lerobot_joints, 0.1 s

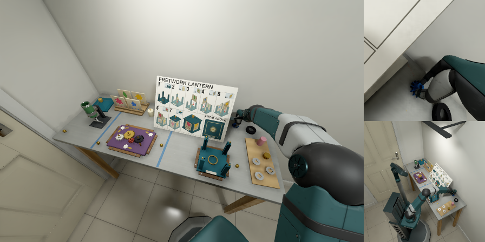R joints -43 38 86 19 0, 536 469 23, 0 0 -100, 73 69 0, 4, tips 15 33 124, 16 61 125, 7 44 70. Torso joints 473. Base. Head 56 49. Camera -17 238 622, 36 55 -76, 83 -55 0
{"j1.pos": -43.2, "j2.pos": 38.3, "j3.pos": 85.8, "j4.pos": 18.7, "j5.pos": 0.0, "grip.pos": 5, "thumb_x.pos": 15.3, "thumb_y.pos": 33.1, "thumb_z.pos": 123.9, "index_x.pos": 15.7, "index_y.pos": 61.0, "index_z.pos": 125.0, "middle_x.pos": 6.5, "middle_y.pos": 43.9, "middle_z.pos": 69.7, "t1.pos": 473.5, "forward.pos": 0.0, "left.pos": 0.0, "turn_left.pos": 0.0, "pan.pos": 56.4, "tilt.pos": 49.0}

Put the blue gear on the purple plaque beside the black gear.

{"j1.pos": -43.2, "j2.pos": 38.4, "j3.pos": 85.8, "j4.pos": 18.7, "j5.pos": 0.0, "grip.pos": 0, "thumb_x.pos": 16.2, "thumb_y.pos": 41.8, "thumb_z.pos": 121.4, "index_x.pos": 16.7, "index_y.pos": 52.3, "index_z.pos": 122.6, "middle_x.pos": 6.5, "middle_y.pos": 43.9, "middle_z.pos": 67.7, "t1.pos": 473.5, "forward.pos": 0.0, "left.pos": 0.0, "turn_left.pos": 0.0, "pan.pos": 56.2, "tilt.pos": 49.0}
